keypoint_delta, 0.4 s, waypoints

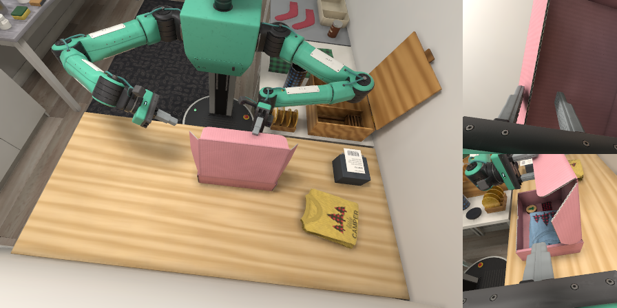R -157 628 442, 82 57 -7, -9 0 -100, 0. L 125 638 397, -31 -11 -94, -3 99 -10, 47. Base. Camera 888, 6 89 46, 100 -7 0

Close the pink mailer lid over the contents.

R500500500501500505500500496 L520446522486544515501531487 B500500500
